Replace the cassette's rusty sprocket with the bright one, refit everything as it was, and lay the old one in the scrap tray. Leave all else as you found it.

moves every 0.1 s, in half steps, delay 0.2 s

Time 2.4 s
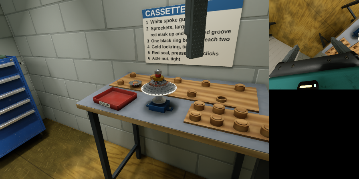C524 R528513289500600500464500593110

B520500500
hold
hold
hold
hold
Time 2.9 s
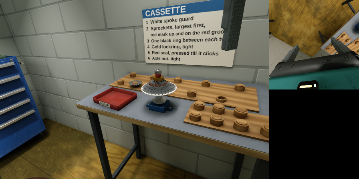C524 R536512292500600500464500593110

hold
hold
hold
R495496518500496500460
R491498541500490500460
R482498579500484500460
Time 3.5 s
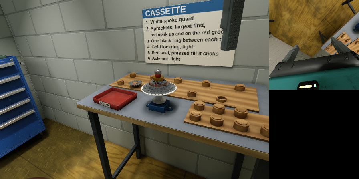C524 R536513293500600500464500593110

R476496611500480498460
R473496634500478498469
R472496644500476498500
R472498646500476500500
R470498646500478500500
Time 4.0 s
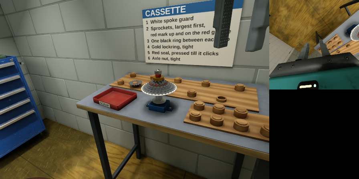C524 R532513314500600500452500587035

R470496646502478500500
R470496646502478500500
R472496646502478500500
R472500646500478500500
R472514646502478500500
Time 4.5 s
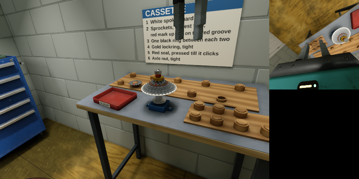C524 R526512347500600500436501577035

R472530642502478500500
R475552631502478500500
R478564617502478500500
R481568595502476500500
R485562575502478500500
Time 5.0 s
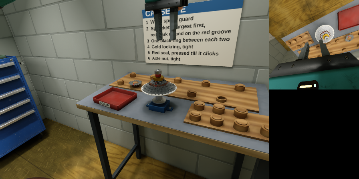C524 R521519379500600499424501565035

R488550551500480500500
R492538534500484500500
R495524516
R498514506502496500500
R498506500
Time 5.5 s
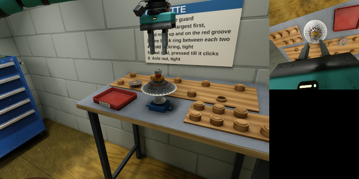C524 R518532393500600499415500552035

hold
hold
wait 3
R496496498
hold
hold
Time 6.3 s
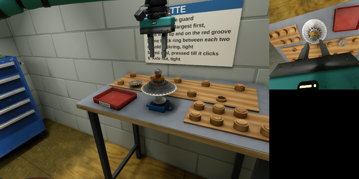C524 R518533393500600500414500551035

R498496500
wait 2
R498498502500530500500
R498498506500562500500
R497498512500596500500
R497498516500614500500
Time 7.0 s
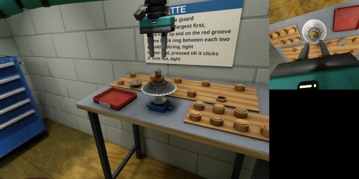C524 R518533393500600500420500560035

R497498518500626500500
R497498518500628498500
R497496514500628498500
R497496510500628500500
R500496504500630500500
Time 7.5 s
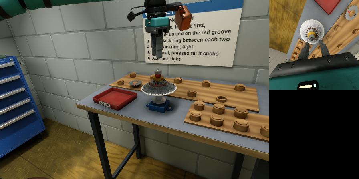C524 R518533397500600500499500600035

R500498502500630500500
R498498500498628500500
R496498500500628500500
R498504500500628500500
R498516498500628500500
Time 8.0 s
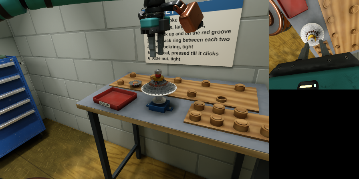C524 R518533398500600500585500553035

R500530498500628500500
R498542500500628500500
R498542500500622500500
R498532500500608500500
R498520498500584502500
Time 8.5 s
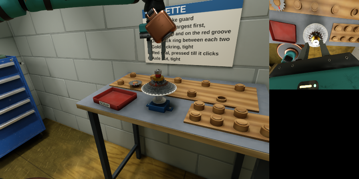C524 R518539398501600500590499456035

R498508498500548502500
hold
hold
hold
R498498500500500500479
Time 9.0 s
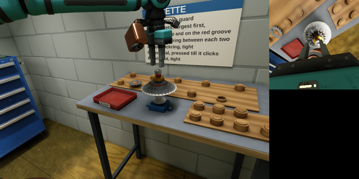C524 R518543398500600500559500419035

hold
hold
hold
R498496500500488498500
R498496500500460498500
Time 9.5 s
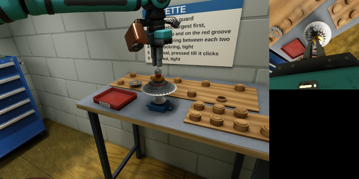C524 R518543398500600500559500419014

R498496500500426500500
R498498498500396500500
R498498498500378500500
R498498498500370500500
R498496500500368500500
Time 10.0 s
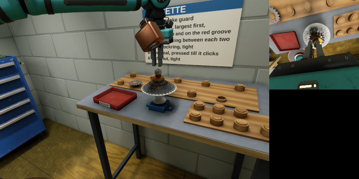C524 R518543398500600500594500466014

R498498500500368500500
R498498500500368500500
R498498500500368498500
R498496500500368498500
R498496500500368500500
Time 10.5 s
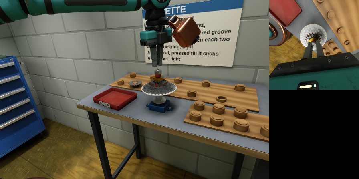C524 R518543398500600500576501565014

R498496498500370500500
R498498498500370500500
R498498498502368500500
R498498500502368500500
R498498500500368500500
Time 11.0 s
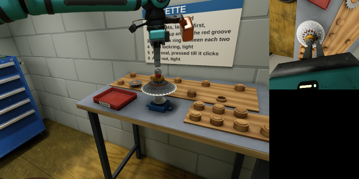C524 R518543398500600499483501598014

R498498500500368500500
R498496498500368500500
R498496498500368500500
R498496498500368500500
R498498500500368502500
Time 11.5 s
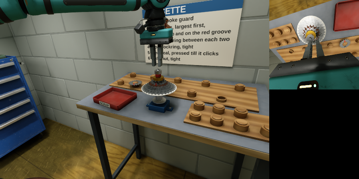C524 R518543398501600500406501534014

R498498500500368502500
R500498500500368502500
R498496500500368500500
R498496498500370500500
R498498498500370500500
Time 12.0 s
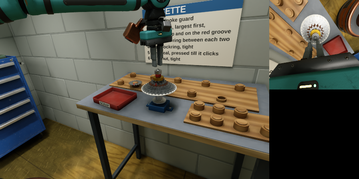C524 R518543398500600500424500435014

R498498498500372500500
R498498500498386500500
R498498500498408500500
R498496500498444500500
hold
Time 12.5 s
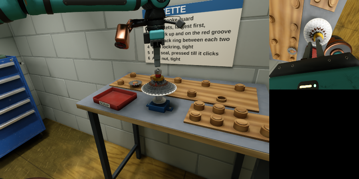C524 R518543398500600500507500400014

hold
R498498500
hold
R498498498500508500521
R498498496500534500500
R499498492500566500500
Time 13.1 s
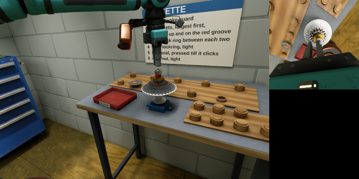C524 R518543398500600500518500402014

R499498488500598500500
R497496484502618500500
R497496482502628500500
R497496482500632498500
R497498484500632500500
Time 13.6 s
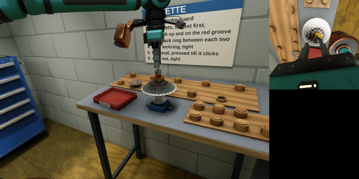C524 R518543396500600500455500411035

R497498490500632500500
R498498494502632500500
R498496498500632498500
R498496498500632498500
R498496500500632498500
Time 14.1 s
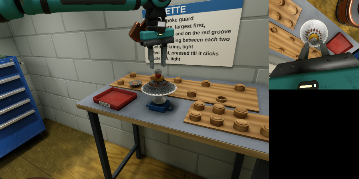C524 R518543393499600500400499495035

R498498500500632498500
R498498500500630500500
R498498500500630500500
R498498500500632498500
R498498500500632498500
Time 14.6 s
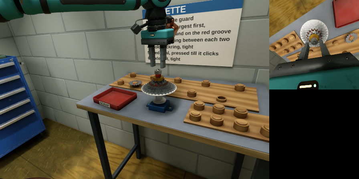C524 R518543393500600500445500584035

R498496500500632498500
R498496498500632500500
R498498500500632500500
R498498500500632500500
R498498500500632500500
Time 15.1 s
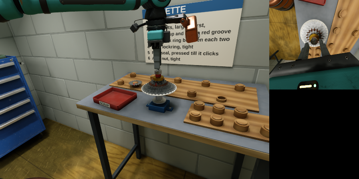C524 R518543393500600500545500589035

R498496500500632500500
R498498500500632500500
R498500500500630500500
R498512498500630500500
R498524498500630502500
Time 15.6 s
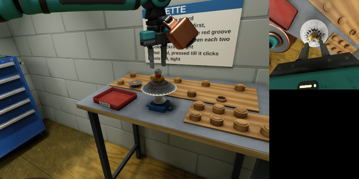C524 R518543393500600500600499505035

R498528498500618502500
R498526500500598502500
R498514500500562500500
hold
hold
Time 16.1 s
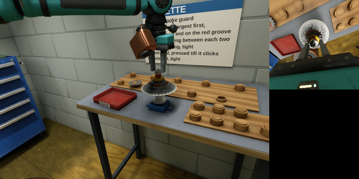C524 R518548393500600500565500424035

R498498500500500500500
hold
hold
R498498498500500500479
hold
hold
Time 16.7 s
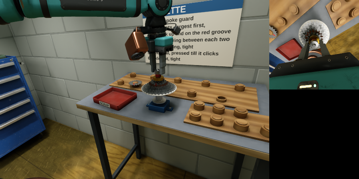C524 R518548393500600500560500420026

hold
R498498500500496500500
R498498500500472500500
R498496500500442500500
R498496498500406500500
R498496498500384500500
R498496498500372500500
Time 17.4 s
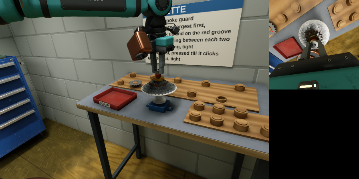C524 R518548393500600500575500434025

R498496500500368500500
R498496500500368500500
R498496500500368500500
R498496500500370500500
R498496498500368500500
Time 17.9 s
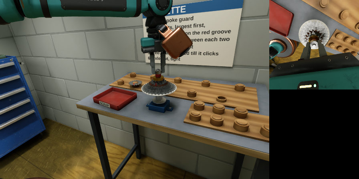C524 R518548393500600500596500529025

R498496498500368500500
R498496498500368500500
R498496498500370500500
R496496498500370500500
R496496498500368500500
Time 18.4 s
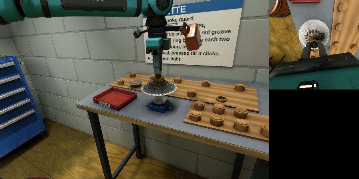C524 R518548393500600500523500597025

R496496498500368500500
R496496498500368500500
R498496498500370500500
R498496498500370500500
R498496498500368500500
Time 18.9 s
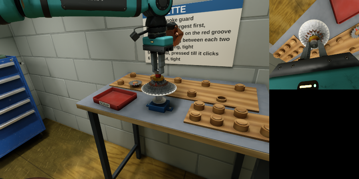C524 R518548393500600500427500569025

R498496498500368500500
R498496498500368500500
R498496498500370500500
R498496498500370500500
R498496498500368500500
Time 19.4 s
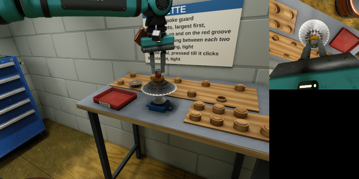C524 R518548394500600500404500472025

R498496498500368500500
R498496498500370500500
R498496498500380500500
R498496498500396500500
R498496498500430500500
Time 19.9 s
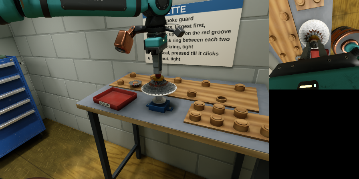C524 R518548393500600500475500403025

R498498498500466500500
hold
hold
R498498498500528500510
R498498498500560500500
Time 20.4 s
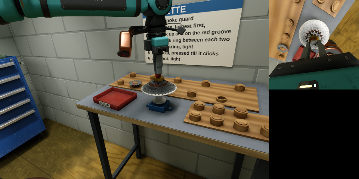C524 R518548393500600500515500401025

R498498498500596500500
R498498500500616500500
R498498500500628500500
R498496500500630500500
R498496500500632500500
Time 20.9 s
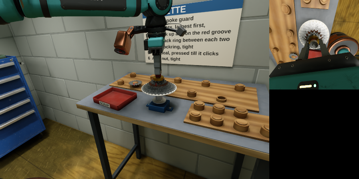C524 R518548393500600500456500410035

R498496500502632498500
R500498500502632498500
R498498498502630498500
R498498500500630500500
R498498500500630500500
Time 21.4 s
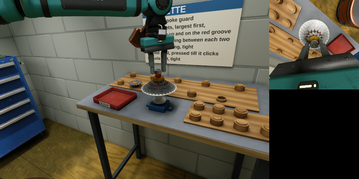C524 R518548393500600500400500493035

R498498500500630500500
R498498498500630498500
R498496498500630498500
R498496500500630498500
R498498500500632500500
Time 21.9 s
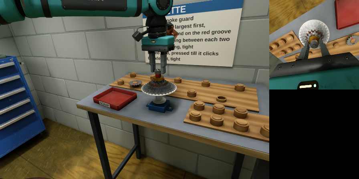C524 R518548393500600500443500582035

R498498500500632500500
R498498500500630500500
R498496500500630498500
R498498500500630500500
R498498500498630500500
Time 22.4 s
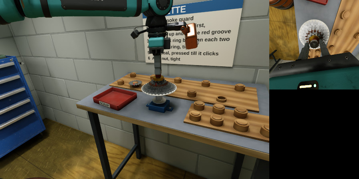C524 R518548393500600500541500591035

R498498500500630500500
R498498500500630500500
R498496498500632500500
R498498498500628502500
R498498500500614502500
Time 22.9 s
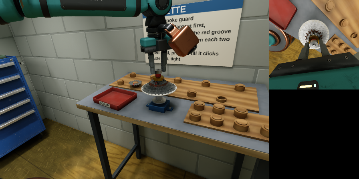C524 R518548393501600500599499511035

R498498500500592500500
R498498500500556500500
hold
hold
hold
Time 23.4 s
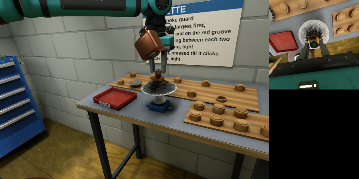C524 R518548393500600500581500441035

R498496500500472500480
R498496500500440500500
R498496500500404500500
R498498500500384500500
R498498498500374500500
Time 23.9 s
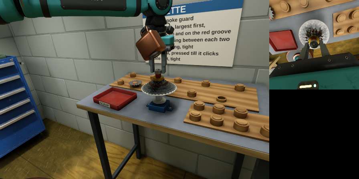C524 R518548393500600500592500461035

R498498500500370498500
R498498500500370498500
R498498500500368500500
R498498500500370500500
R498498498500370500500
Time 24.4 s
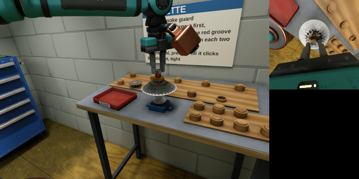C524 R518548393500600500583500556027

R498498498500370500500
R498498498500368500500
R498498500500368500500
R498498500500370500500
R498498500500370500500
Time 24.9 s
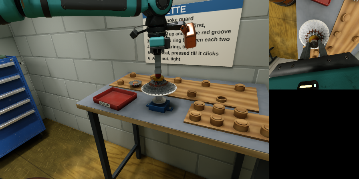C524 R518548393500600500493500600027

R498498498500370500500
R498498498500368500500
R498498498500368500500
R498498498500370500500
R498498498500370500500
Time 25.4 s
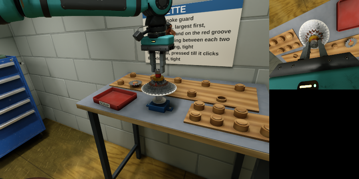C524 R518548393500600500411500545027

R498498498500370500500
R498498498500368500500
R498498498500370500500
R498498498500370500500
R498498498500370500500
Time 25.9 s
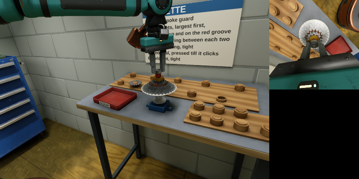C524 R518548393500600500416500446027

R498498498500372500500
R498498498500386500500
R498498498500408500500
R498498498500444500500
R498498498500474500500
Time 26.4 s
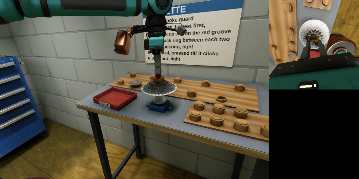C524 R518548393500600500498500400027

hold
hold
hold
R498498498500530500510
R498498498500562500508
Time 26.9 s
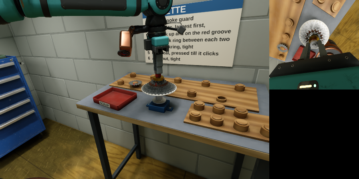C524 R518548393500600500516500401027

R498498500500596500500
R498498500500616500500
R498498500500628500500
R498498500500630500500
R498496500500630500500
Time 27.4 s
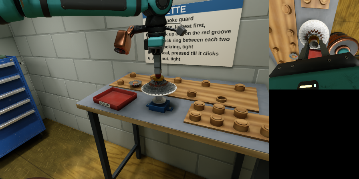C524 R518548393500600500456500410035

R498496500500630500500
R498496498500632498500
R498498498500632498500
R498498500500630498500
R498498500502630498500
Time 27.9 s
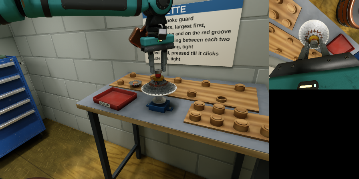C524 R518548393500600499400500492035

R498498500502630498500
R498496498500632498500
R498498500500630500500
R498498500500630500500
R498498500500630500500
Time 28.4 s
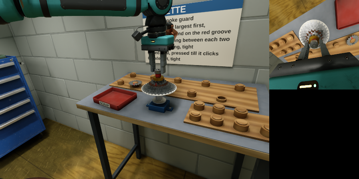C524 R518548393500600500443500582035

R498496500500632500500
R498496500500630500500
R498498500500630498500
R498498498498630500500
R498498500498632500500
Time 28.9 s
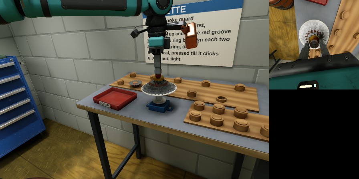C524 R518548393500600501541500591035

R498498500500630500500
R498498500500630500500
R498496498500630500500
R498498500500628502500
R498498500500614500500
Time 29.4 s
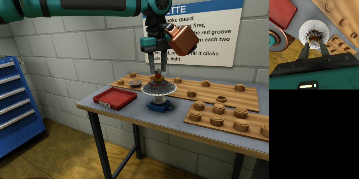C524 R518548393500600500599500511035

R498498500500592500500
R498496500500556500500
hold
R498498500
hold
